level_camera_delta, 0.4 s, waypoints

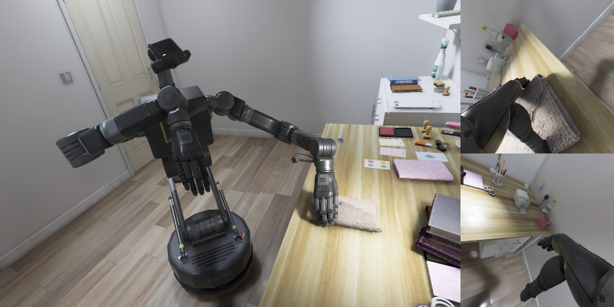R -138 356 550, 0 100 0, 31 0 -95, 96, tips 15 -12 123, 21 106 124, 4 106 125, -13 107 122, -28 104 102. L 251 625 651, 21 97 -10, 44 -1 90, 96, tips 14 36 106, 20 -122 113, 4 -122 115, -13 -119 114, -28 -115 94. Camera 634, -7 47 88, 99 15 0

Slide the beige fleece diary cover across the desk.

R500500500500500500500 L483504493499499502500t504495503i501501501m500500500r500500500l500500500
